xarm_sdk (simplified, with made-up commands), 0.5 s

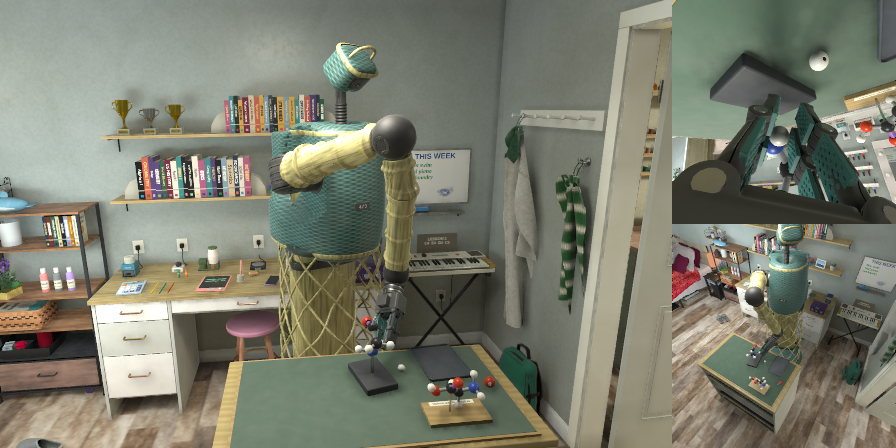R 534 -119 95, 53 -52 -66, 84 43 34, 20. Camera 1572 -811 769, -86 44 -25, 46 89 -1
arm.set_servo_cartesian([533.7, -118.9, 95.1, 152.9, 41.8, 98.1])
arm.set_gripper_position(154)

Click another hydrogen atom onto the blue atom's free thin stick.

arm.set_servo_cartesian([539.0, -129.0, 95.1, 153.2, 42.3, 98.3])
arm.set_gripper_position(0)
